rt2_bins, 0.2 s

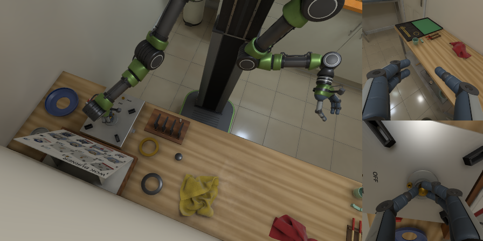R 518 -503 86, 1 -1 -100, 97 25 1, 8, tips 0 -16 144, 12 6 144, -12 13 145. L 240 517 310, 53 63 -57, 76 -65 0, 50, tips 0 34 145, 12 -33 147, -12 -33 147. Base. Camera 864 -29 1190, -38 -9 -92, -32 95 4

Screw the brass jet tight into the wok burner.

0 128 128 128 128 127 87 255 128 128 128 128 130 129 128 127 128 128 128 128 128 128 128 154 128 128 128 128 128 128 128 128 128 128 128 128
